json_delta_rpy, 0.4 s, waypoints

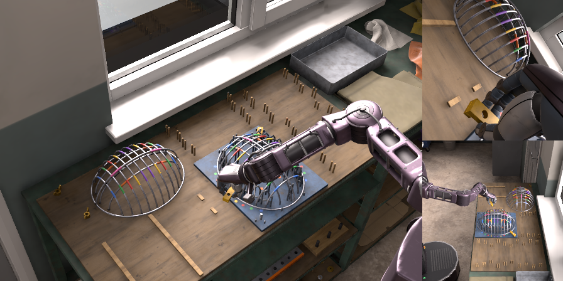R 577 -114 95, 2 -10 -99, 100 10 1, 14, tips 13 24 104, 20 50 105, 5 51 105, -8 35 47, -18 34 43. Base. Camera 114 669 1269, 38 -57 -73, -81 -59 3

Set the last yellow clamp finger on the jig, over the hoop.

{"arm": {"position": {"x": -88.9, "y": -29.3, "z": -18.0}, "rotation": {"roll": 0.4, "pitch": 0.9, "yaw": 19.4}, "grip": 0.00, "thumb": {"thumb_x": 1.3, "thumb_y": 11.8, "thumb_z": -3.4}, "index": {"index_x": -1.1, "index_y": -6.4, "index_z": -2.1}, "middle": {"middle_x": -0.2, "middle_y": -5.6, "middle_z": -2.2}, "ring": {"ring_x": -0.1, "ring_y": 0.0, "ring_z": -0.2}, "little": {"little_x": 0.2, "little_y": 0.4, "little_z": -0.5}}, "base": {"forward": 0.2, "left": 0.0, "turn_left": 0.0}}
